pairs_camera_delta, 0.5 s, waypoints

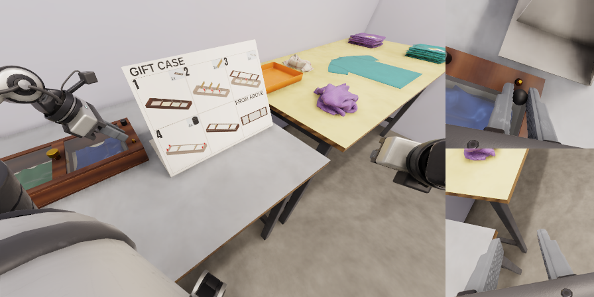R 354 23 368, 37 1 93, 87 35 -35, 42. L -285 -39 488, 40 35 85, 66 53 -53, 17. Base. Head 30 45. Camera 418, 0 -71 -71

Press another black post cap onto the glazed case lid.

R: position x=+0 y=+0 z=+0 rotation rx=-0.1 ry=+0.0 rz=+0.0 | L: position x=+10 y=-3 z=+9 rotation rx=-0.1 ry=+0.1 rz=+0.0 grip=-8 | base forward=+0 left=+0 turn_left=+0.0
